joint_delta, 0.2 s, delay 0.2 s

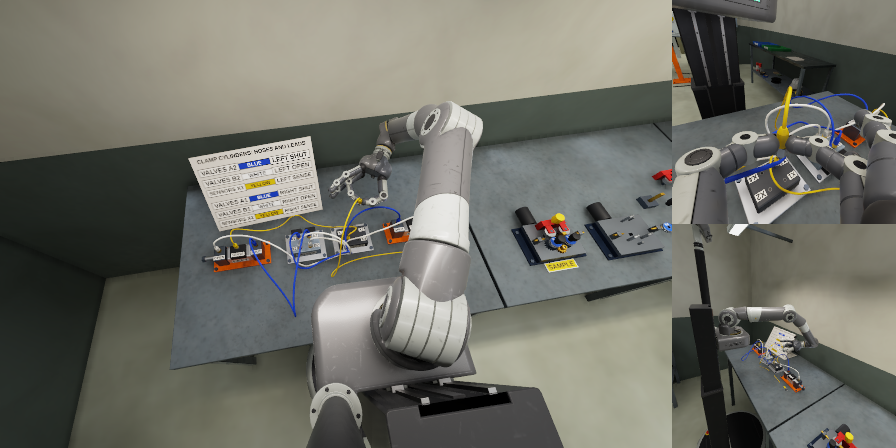R joints 25 79 23 65 -46 137 -120, 482 9 212, -80 54 -26, 54 84 8, 6, tips 0 -18 158, 30 94 176, 0 12 161, -30 94 176. Torso joints 982. Base. Head -7 62. Camera 3 148 982, 47 -6 -88, -13 -99 0

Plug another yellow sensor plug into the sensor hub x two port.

R464613501322390630404494t500510494i500500500m500485491r500500500 E499500
